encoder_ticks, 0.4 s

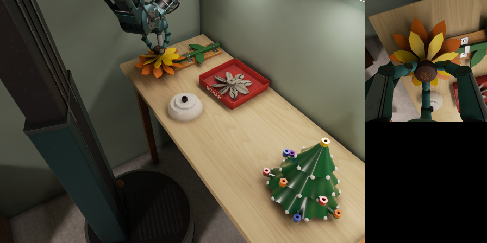R joints -58 23 65 39 -92 84, 245 388 116, 0 -1 -100, 90 -44 0, 42, tips 0 -29 151, 25 14 151, -26 15 152. Torso joints 840. Base. Camera 138 -679 805, 11 67 -73, 97 -23 -6
1393,2307,2784,2497,998,3000,42,0,-29,151,25,14,151,-26,15,152,840,0,0,2048

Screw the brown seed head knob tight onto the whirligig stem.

1367,2194,2958,2413,1267,3453,27,0,-19,147,11,6,145,-11,6,145,840,0,0,2048
